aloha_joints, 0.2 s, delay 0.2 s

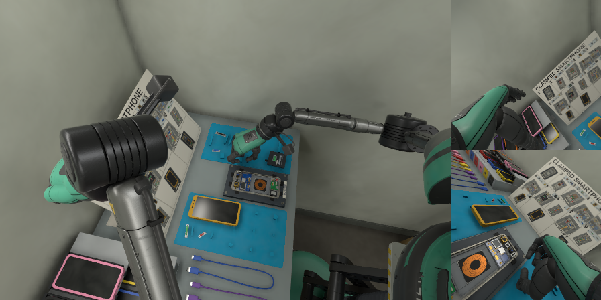R joints 7 50 -8 104 65 -58 -21, 480 -294 891, 6 5 -100, 83 56 7, 9, tips 18 30 107, 18 64 108, 6 43 74, -10 40 66, -21 39 59. L joints 90 9 -46 70 39 -103 39, 603 40 1253, 0 0 -100, -100 0 0, 96, tips 15 12 123, 21 -106 124, 4 -106 125, -13 -107 122, -28 -104 102. Torso joints 323. Base. Camera 377 127 1617, 20 -51 -84, -94 -35 -1
[1.568, 0.152, -0.796, 1.222, 0.684, -1.795, 0.679, 1.00, 0.015, 0.012, 0.123, 0.021, -0.106, 0.124, 0.004, -0.106, 0.125, -0.013, -0.107, 0.122, -0.028, -0.104, 0.102, 0.129, 0.872, -0.147, 1.813, 1.128, -1.008, -0.367, 0.10, 0.018, 0.030, 0.107, 0.018, 0.064, 0.108, 0.006, 0.043, 0.074, -0.010, 0.040, 0.066, -0.021, 0.039, 0.059, 0.323, 0.000, 0.000, 0.000]

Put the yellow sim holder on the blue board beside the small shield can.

[1.568, 0.152, -0.796, 1.222, 0.684, -1.795, 0.679, 1.00, 0.015, 0.012, 0.123, 0.021, -0.106, 0.124, 0.004, -0.106, 0.125, -0.013, -0.107, 0.122, -0.028, -0.104, 0.102, 0.065, 0.812, -0.092, 1.904, 0.692, -1.060, 0.215, 0.10, 0.018, 0.029, 0.107, 0.018, 0.064, 0.108, 0.006, 0.044, 0.074, -0.010, 0.040, 0.066, -0.021, 0.039, 0.059, 0.323, 0.000, 0.000, 0.000]
